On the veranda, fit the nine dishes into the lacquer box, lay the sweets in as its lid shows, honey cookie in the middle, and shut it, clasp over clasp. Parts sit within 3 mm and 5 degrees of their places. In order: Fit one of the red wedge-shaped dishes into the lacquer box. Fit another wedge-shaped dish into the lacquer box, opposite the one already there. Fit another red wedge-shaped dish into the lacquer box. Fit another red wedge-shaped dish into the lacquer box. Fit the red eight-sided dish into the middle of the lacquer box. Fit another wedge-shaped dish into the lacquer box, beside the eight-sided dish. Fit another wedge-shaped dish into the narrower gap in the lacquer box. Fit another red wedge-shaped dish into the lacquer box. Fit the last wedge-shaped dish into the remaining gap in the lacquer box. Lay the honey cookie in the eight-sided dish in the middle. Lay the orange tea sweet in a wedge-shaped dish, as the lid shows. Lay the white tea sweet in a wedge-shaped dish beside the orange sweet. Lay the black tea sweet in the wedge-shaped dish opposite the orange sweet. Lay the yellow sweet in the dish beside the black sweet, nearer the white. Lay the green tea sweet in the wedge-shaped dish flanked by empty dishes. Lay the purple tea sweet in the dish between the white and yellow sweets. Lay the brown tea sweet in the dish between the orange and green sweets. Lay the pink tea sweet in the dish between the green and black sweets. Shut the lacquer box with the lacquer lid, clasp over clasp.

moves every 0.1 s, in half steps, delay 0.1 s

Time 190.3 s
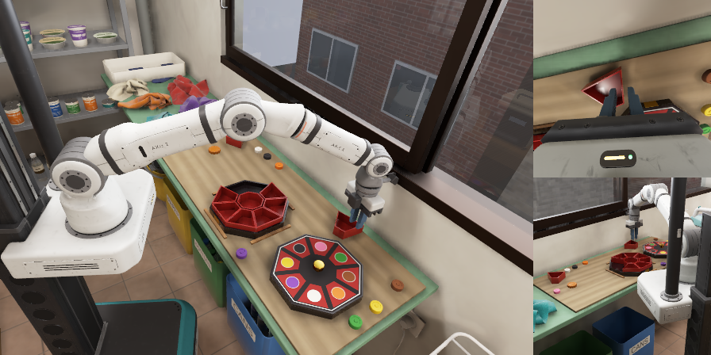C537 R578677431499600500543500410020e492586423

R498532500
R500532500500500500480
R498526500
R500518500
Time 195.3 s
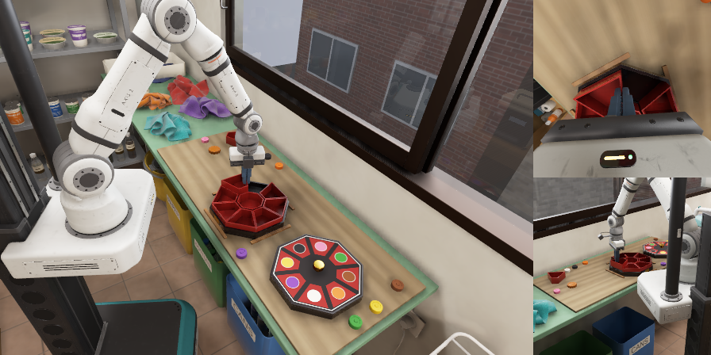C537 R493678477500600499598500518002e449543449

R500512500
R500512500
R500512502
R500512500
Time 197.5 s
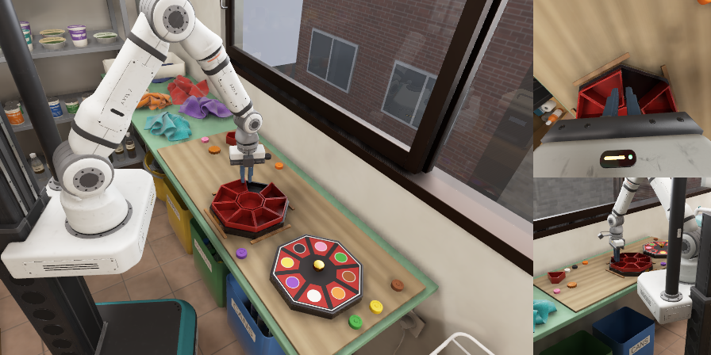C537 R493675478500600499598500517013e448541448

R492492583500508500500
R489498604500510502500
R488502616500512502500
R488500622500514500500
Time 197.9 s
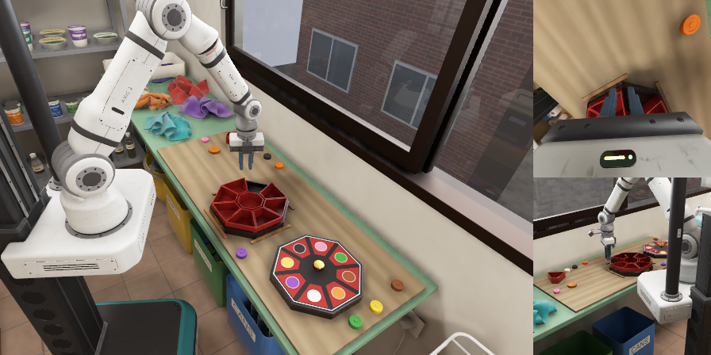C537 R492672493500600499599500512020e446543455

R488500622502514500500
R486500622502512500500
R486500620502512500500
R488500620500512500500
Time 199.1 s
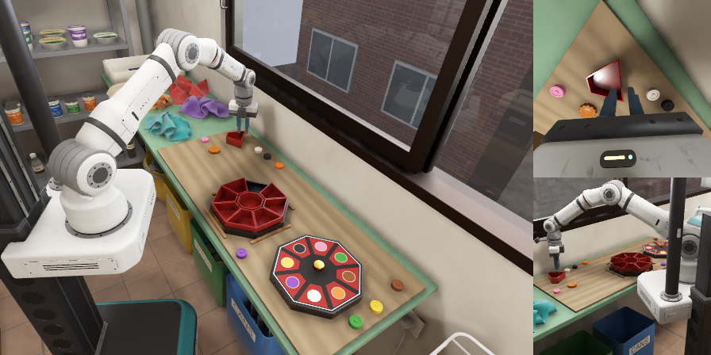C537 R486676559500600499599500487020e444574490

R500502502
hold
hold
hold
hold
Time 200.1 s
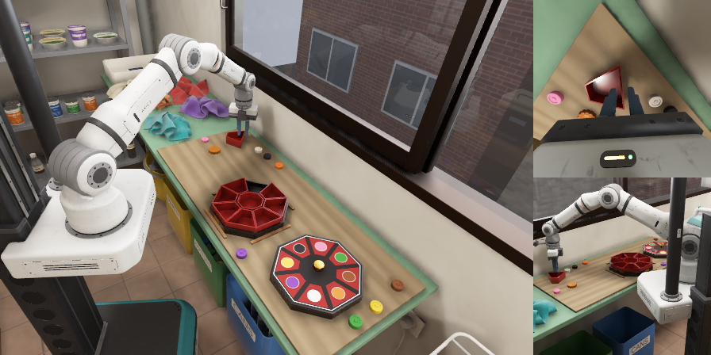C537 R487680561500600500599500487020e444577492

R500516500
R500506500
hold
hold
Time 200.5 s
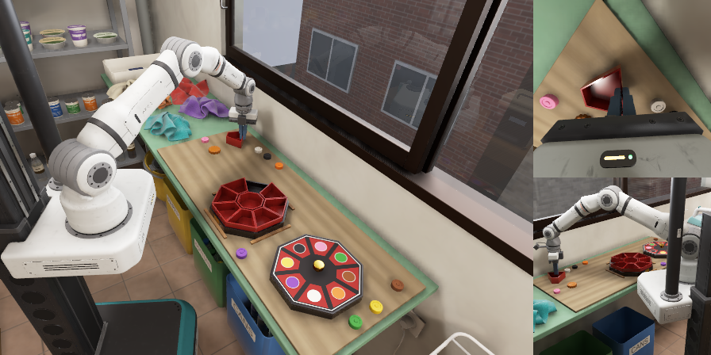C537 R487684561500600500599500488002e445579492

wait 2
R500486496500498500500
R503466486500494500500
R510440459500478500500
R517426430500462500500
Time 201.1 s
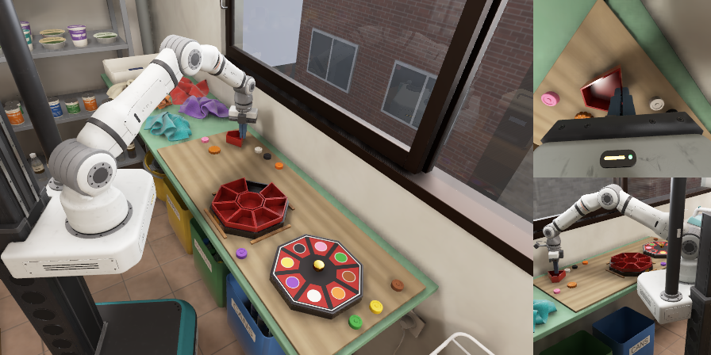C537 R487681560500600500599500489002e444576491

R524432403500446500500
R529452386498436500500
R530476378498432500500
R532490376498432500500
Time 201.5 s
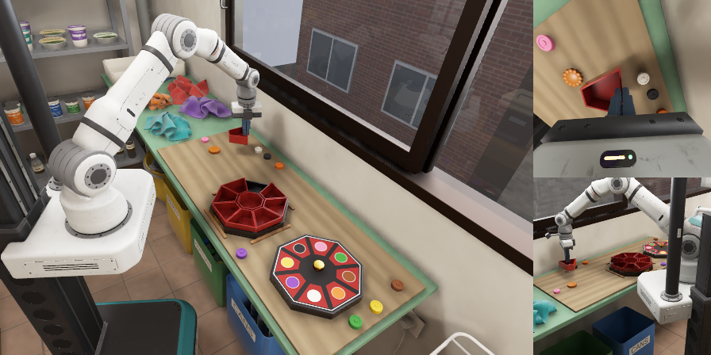C537 R491669541500600500597500524002e445560479

R529498374498432500500
R530498376500432500500
R530498376500430500500
R532500376498432500500
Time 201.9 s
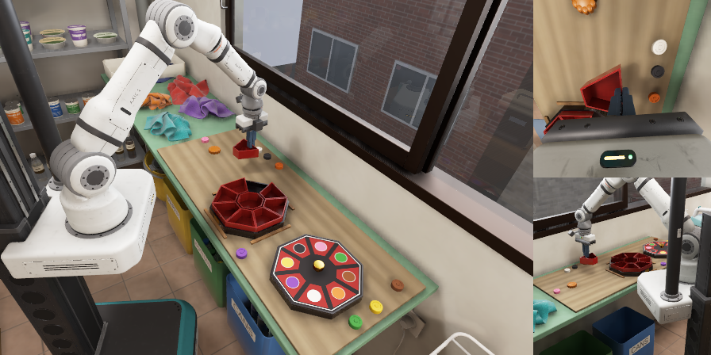C537 R497667513500600500570500571002e447548461

R530506382498434500500
R527512393500440500500
R520516418500452498500
R514518442498468498500
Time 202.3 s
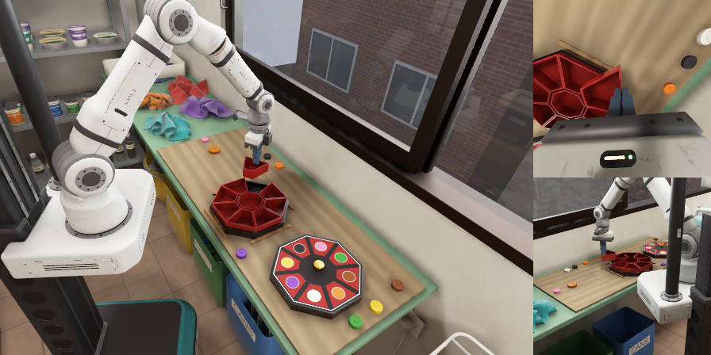C537 R502669492499600500537500593002e450544453

R507512471498482500500
R503508490
hold
hold
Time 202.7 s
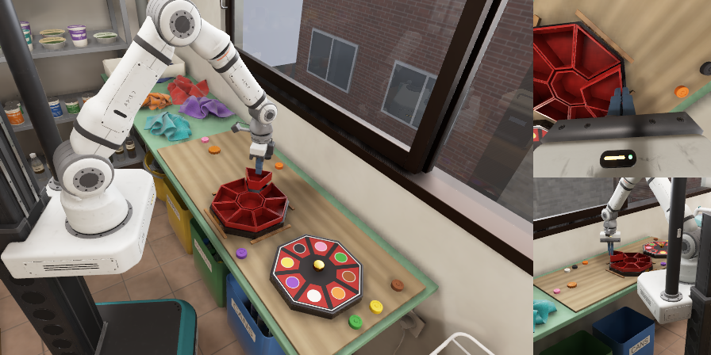C537 R504671484499600499521501598002e452544450

hold
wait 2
R498502500
R500506502
R500510502
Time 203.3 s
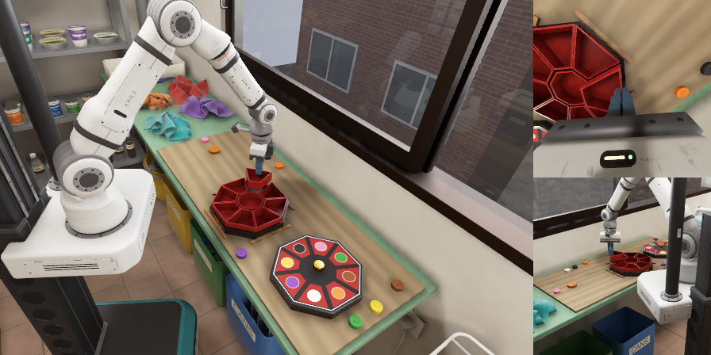C537 R504672484499600499522501598002e452545450

R500512502
R498512500
R498512498500500498500
R500510498
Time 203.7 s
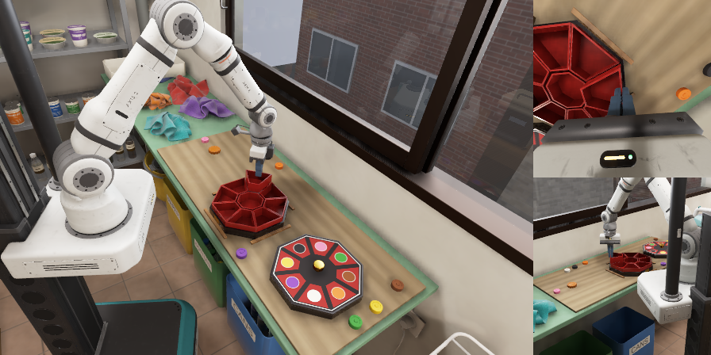C537 R504674484499600499522501598002e453546451

R500510500
R500510500
R500512500
R500512498
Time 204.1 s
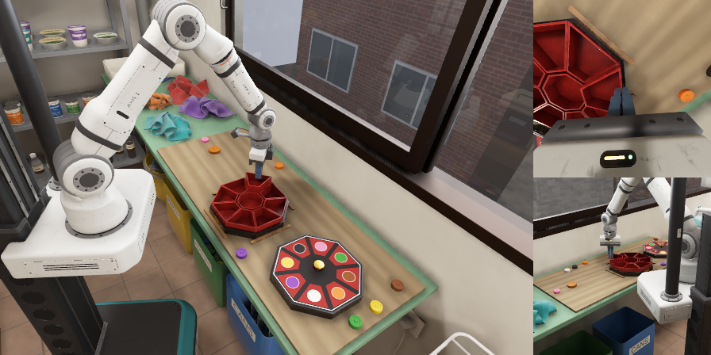C537 R504677484500600499522501598002e454547452

R500512500
R500512500
R500512502
R500510500
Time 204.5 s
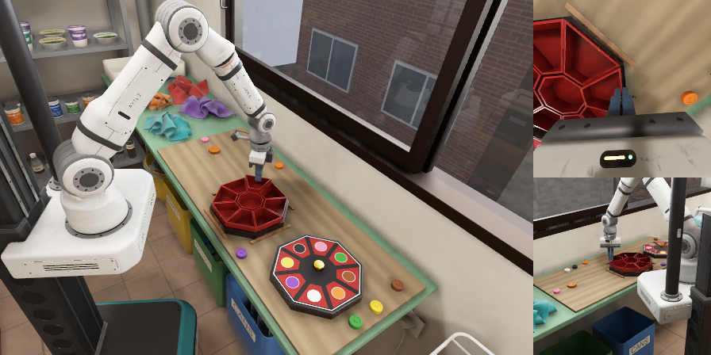C537 R504679484500600499522501598002e455548452

R500510500
R500510500
R500510500
R500506500
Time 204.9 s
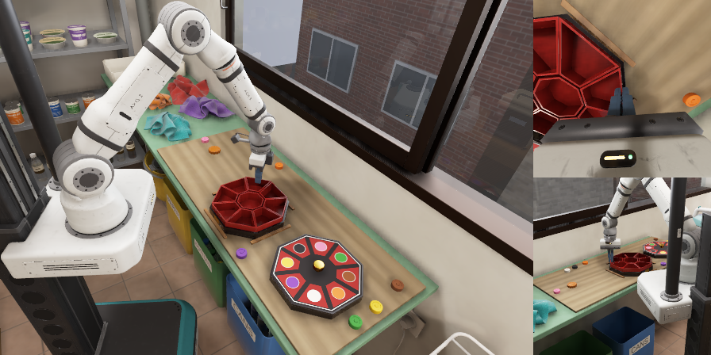C537 R504682484500600499522501598002e456549453

hold
hold
R500502500500500500511
hold
hold
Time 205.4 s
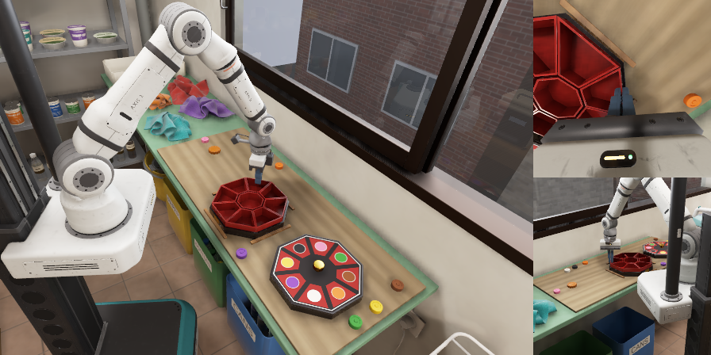C537 R504682484500600499522501598003e457550453

R500500500
hold
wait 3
R500486500
R498470500
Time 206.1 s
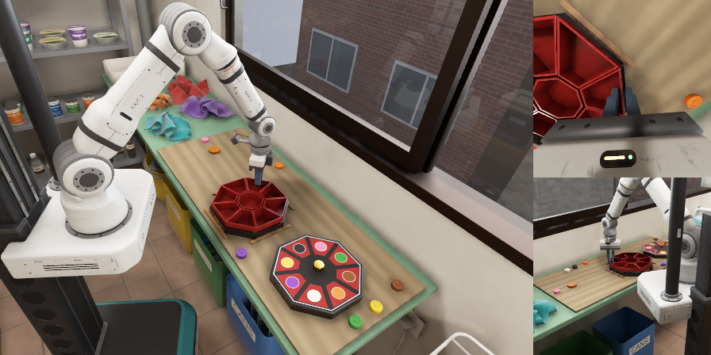C537 R504682484500600499522501598013e457550454

R496454502500502500500
R491450509500506500540
R477462529500518500540
R459480550500532500540
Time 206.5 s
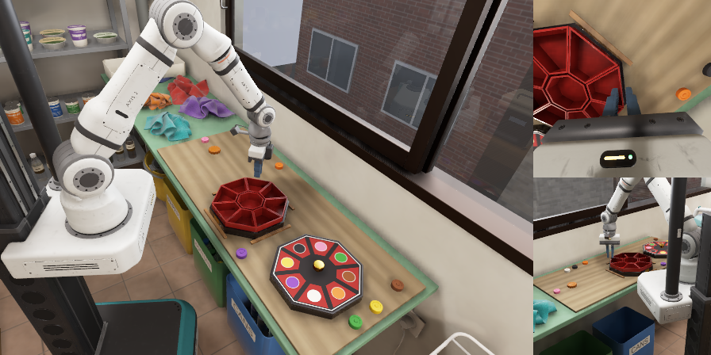C537 R503673485500600499525501597018e453546451

R441494572500546500540
R431498588500556500500
R425500594500562500500
R423500594500562502500
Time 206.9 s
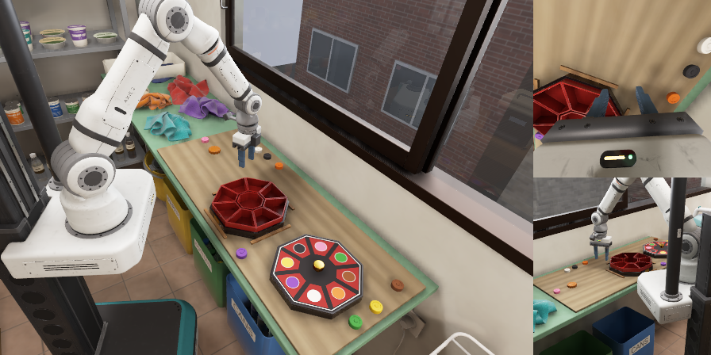C537 R491672501500600499556501583054e446544458

R423500592502562502500
R423500592502562500500
R423504592500562500500
R423512592500562500500
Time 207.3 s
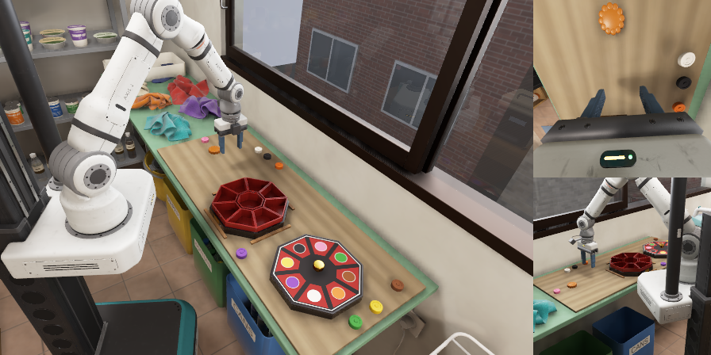C537 R475672520501600499586500551063e438546467

R429524588502560502500
R436532579502554502500
R452532559500540500500
R468528539500526500500
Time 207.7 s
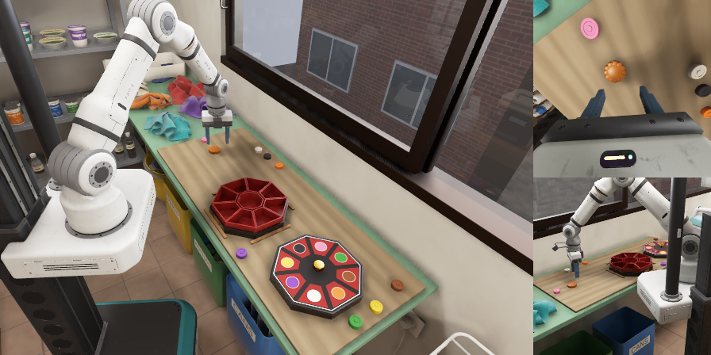C537 R461677538500600499599500514063e432552479

R484518520502514500500
R495508507
hold
R500500500
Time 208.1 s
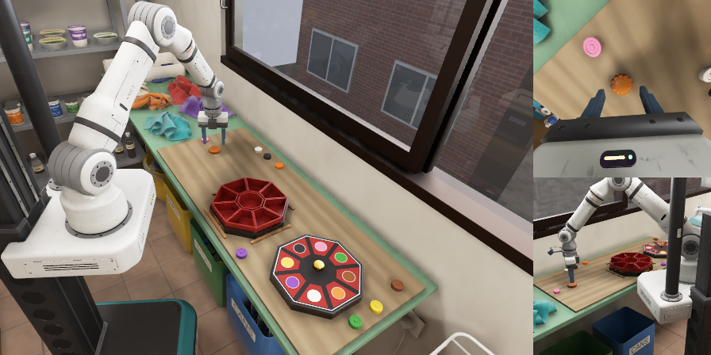C537 R458680542500600500600500505063e430556483

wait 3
R500510500
R500522500
R500532500
R500532500
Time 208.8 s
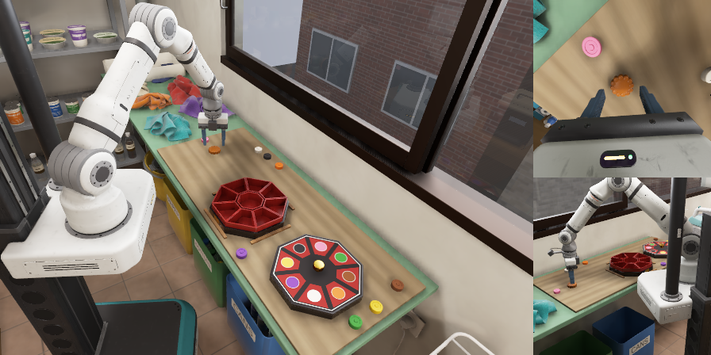C537 R458682542500600500600500505063e431557484

R500526498
R500518500500500500484
R500508500
R500504500
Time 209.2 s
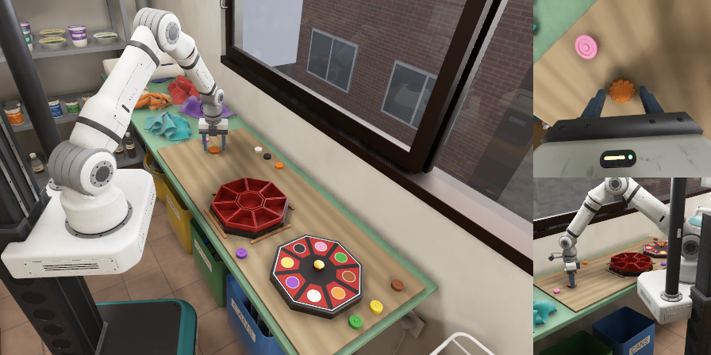C537 R459688542500600500600500505063e432560486

hold
hold
hold
hold
hold
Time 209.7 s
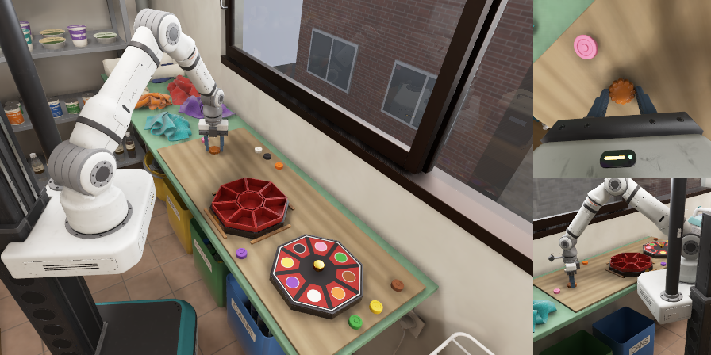C537 R459689542500600500600500505048e432561487

R502484496
R507464487500502500500
R518438462500504500500
R531426432500506500500
R547434407500508500500
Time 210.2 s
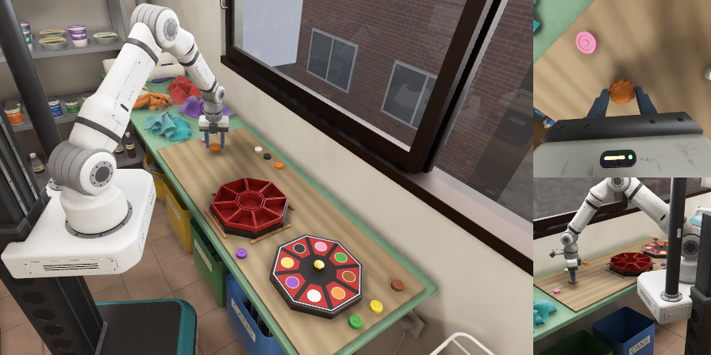C537 R460682539500600499600500504048e431556482

R553454390500510502500
R554478384498510502500
R556492382498510500500
R556498384498510498500
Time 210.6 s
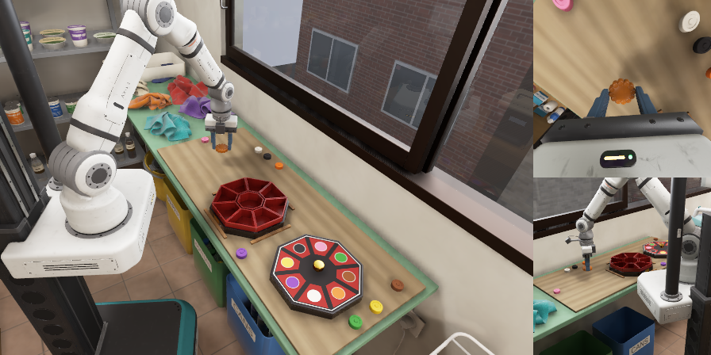C537 R470672517499600500600501497048e435544467

R556500384500510498500
R556500382500510500500
R556500382498512500500
R556498384498512500500
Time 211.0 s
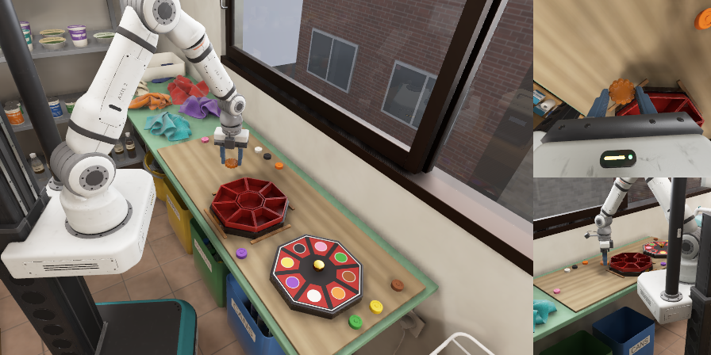C537 R481672493500600500599500490048e440539454

R554500384498510498500
R553506388500508498500
R550512396500508500500
R540518419498508500500
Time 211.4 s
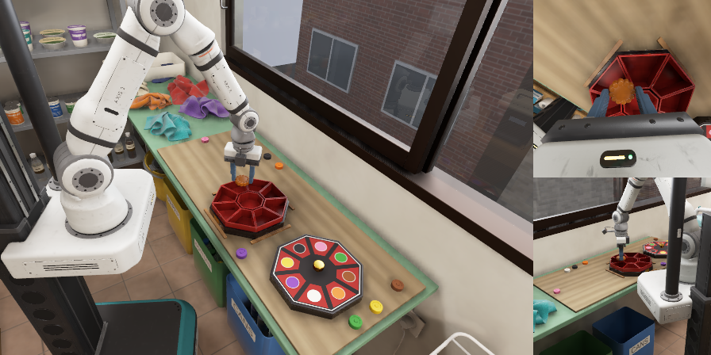C537 R491672469500600500598500483048e445537442

R527520445
R513514473498502498500
R505506489
R502502498
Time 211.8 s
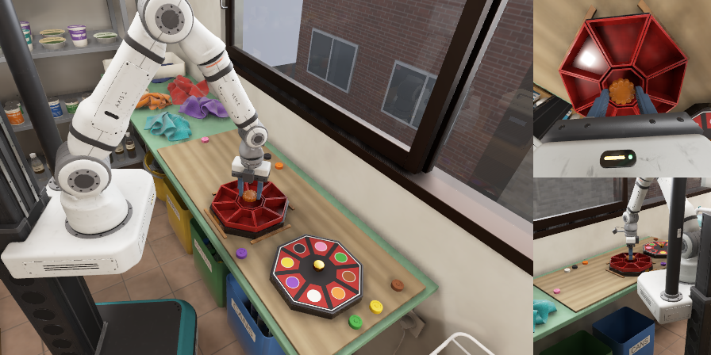C537 R497676456500600500598500479048e451539437

hold
hold
hold
hold
R500508500
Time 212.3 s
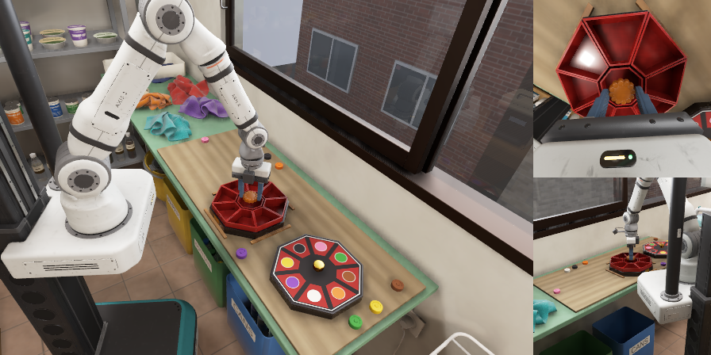C537 R497676456500600499598500479048e451539437

R500516500
R500528500
R500534500
R500534500
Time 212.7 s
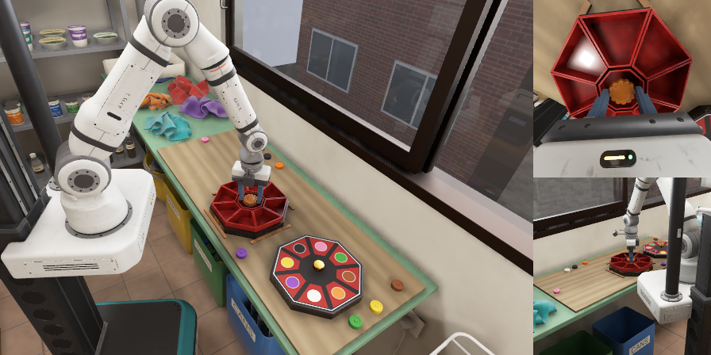C537 R497680456500600499598500479048e453541438

R500528500
R500520500
R500512500
hold
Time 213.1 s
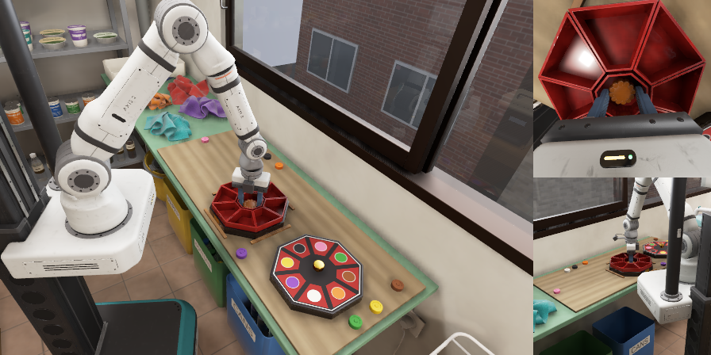C537 R497685456500600499598500479048e457545440

hold
R500502500500500500504
hold
hold
R500500500
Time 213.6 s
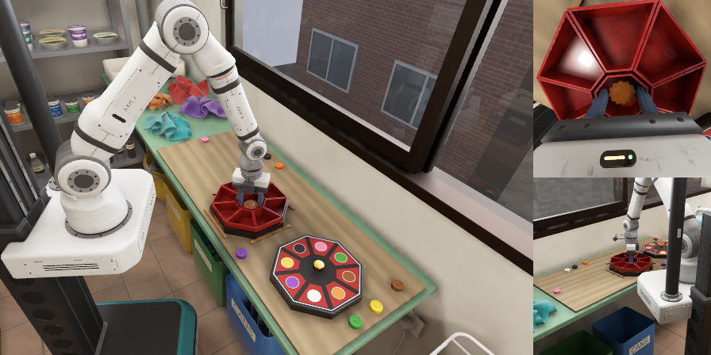C537 R497686456500600499598500479052e458545440

hold
hold
hold
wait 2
R500486500
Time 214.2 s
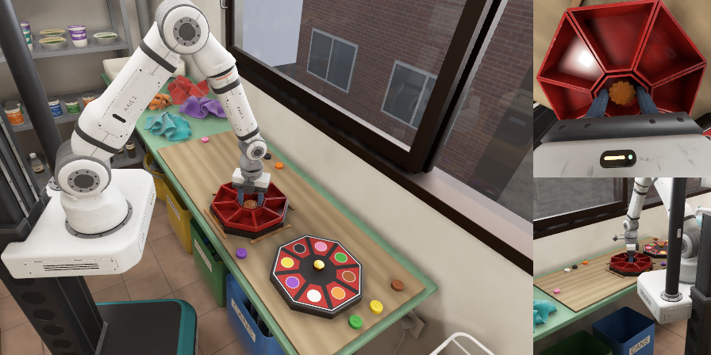C537 R497686456500600499598500479052e458545440

R500470500
R500450500
R500438500
R500446504500502500500
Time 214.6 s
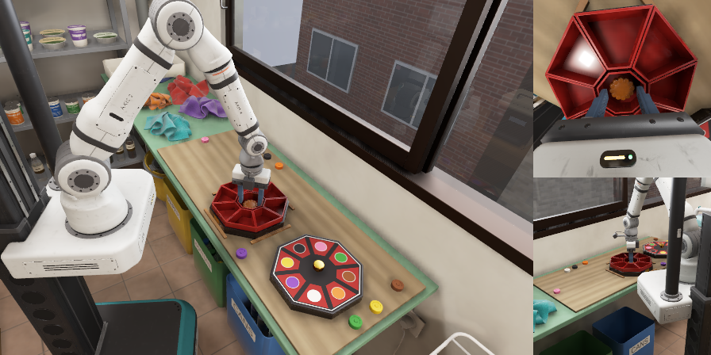C537 R497680456500600499598500479052e454542438

R503462510500504500493
R513482531500510500500
R522494556500520500500
R532502581500528500500
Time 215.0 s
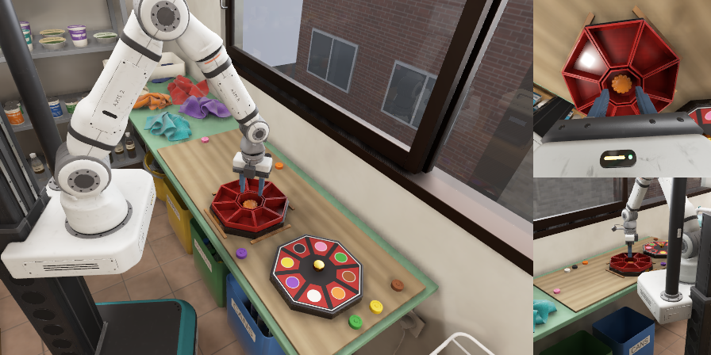C537 R498672459500600499597500475045e449538437

R538502597500534500500
R541500604502536500500
R541500606502538500500
R541500606502538500500
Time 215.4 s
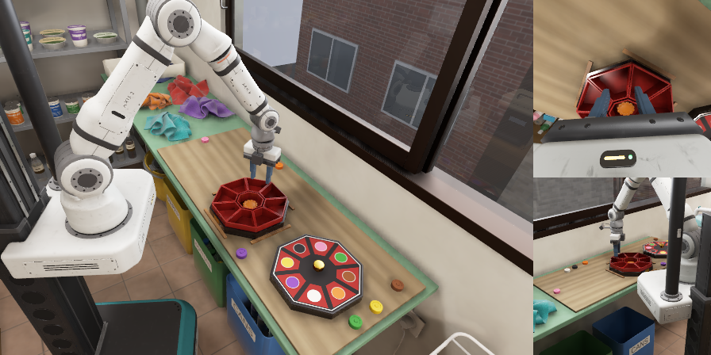C537 R506672477500600499589500454045e453544447

R541502606500538500500
R541506604500538500500
R541512604502536500500
R540524596502534500500
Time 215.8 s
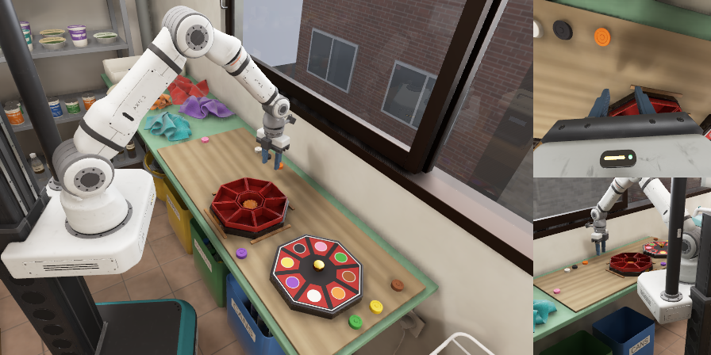C537 R515672499500600499573499432045e458554458

R535532587502532500500
R525532566502524500500
R516526543502514500500
R508516519500506500500
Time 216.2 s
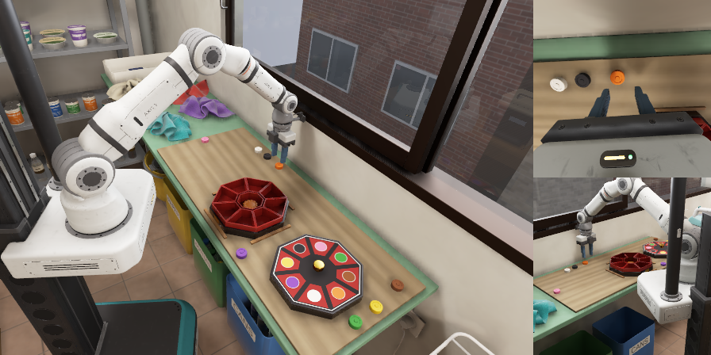C537 R523678517499600499556500417045e463568468

R503508506
hold
hold
R500500500
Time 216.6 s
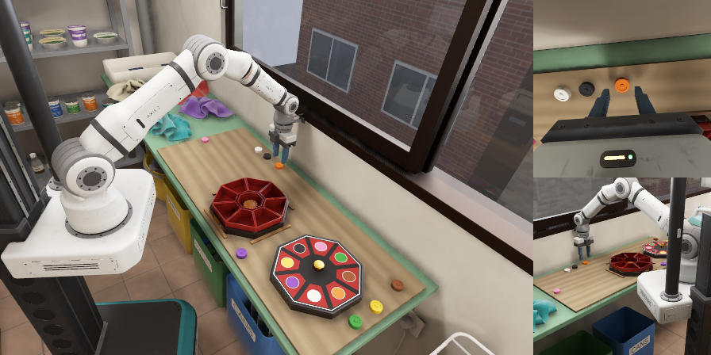C537 R524680519499600499554500416045e464571470

hold
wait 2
R500510500
R500520500
R500530500500502500500
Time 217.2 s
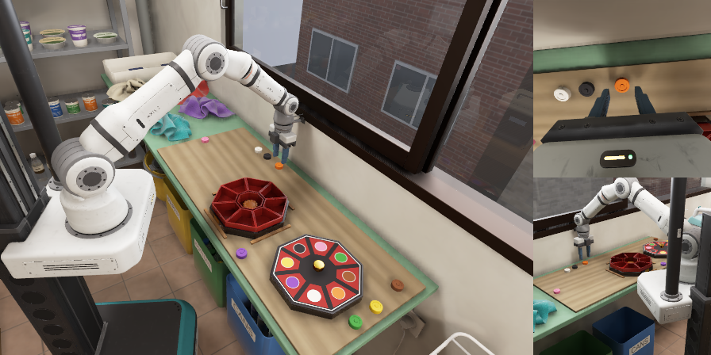C537 R524681519500600499554500416045e465571470

R500534500
R500528500
R500518500500500500485
hold
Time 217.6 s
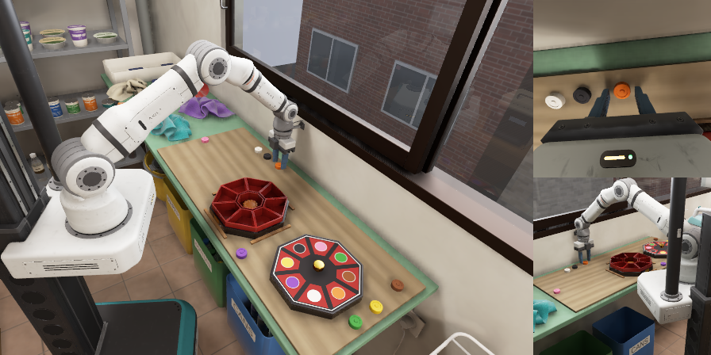C537 R524687519499600499553500415045e466575471

R500502498
hold
R500500500
hold
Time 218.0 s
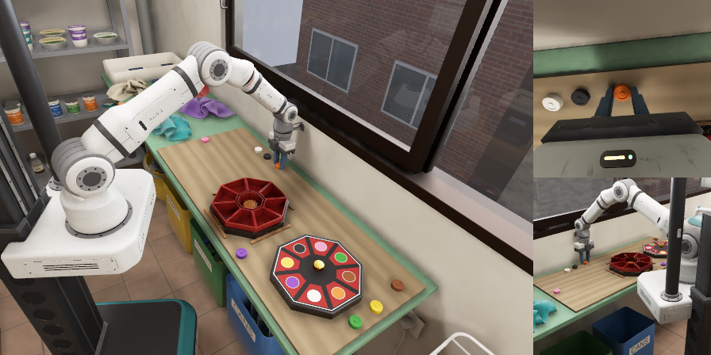C537 R524688519499600499553500415031e466576472

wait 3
R495488494
R486472485
R470446463
R454432442
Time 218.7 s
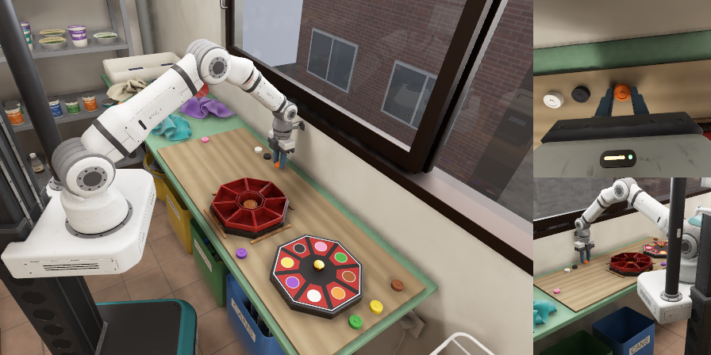C537 R523686518499600499553500415031e465573471

R440432426
R433448414
R429468411
R428486409
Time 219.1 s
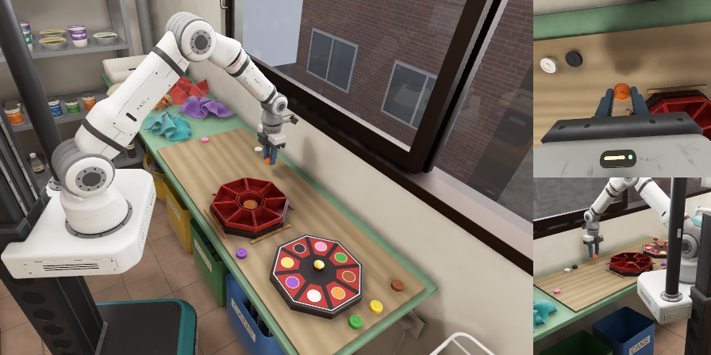C537 R511674504500600500554500416031e456554461

R429496411
R431500413
R435506418
R442514426
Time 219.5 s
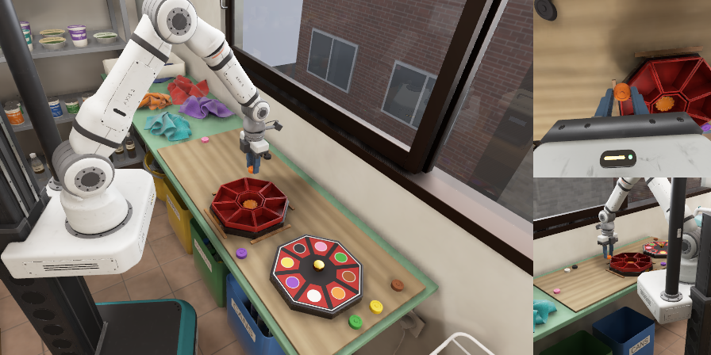C537 R496672486500600500554500416031e448543451

R456518446
R472516465
R486510483
R495504494
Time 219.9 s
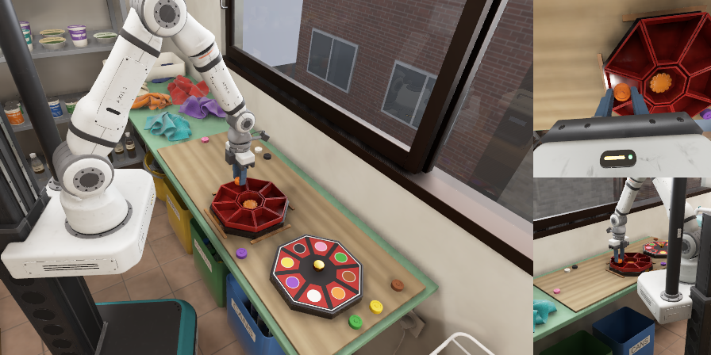C537 R487675474499600500554500416031e445539446

hold
hold
R500500500
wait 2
R500508500
R498518500
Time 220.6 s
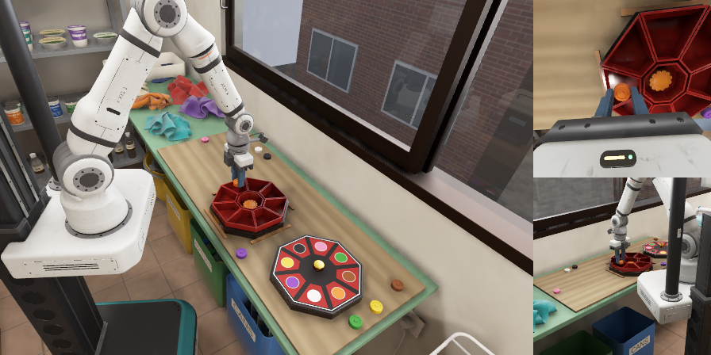C537 R486676474499600499554500416031e445539446

R498528500
R500534500
R500534500
R500530500
